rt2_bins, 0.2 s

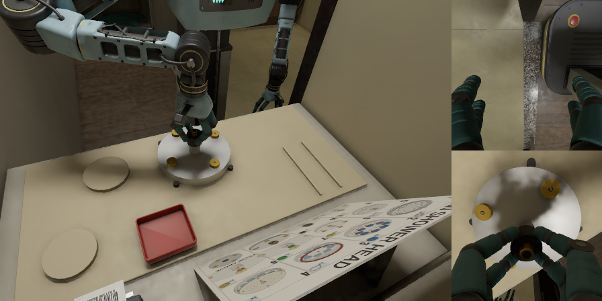R 360 -202 898, 0 0 -100, -65 -76 0, 17, tips 19 -17 130, 19 17 130, -19 17 130, -19 -18 130. L 0 310 578, 0 0 -100, 0 -100 0, 112, tips 19 66 131, 19 -66 131, -19 -66 131, -19 66 131. Base. Camera 818 -359 1358, -60 33 -73, 41 91 8

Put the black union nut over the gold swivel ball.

0 128 128 125 128 127 124 251 128 128 128 128 128 128 128 128 128 128 128 128 128 128 128 128 128 128 0 128 128 128 128 128 128 128 128 128 128 128 128 128 128 128
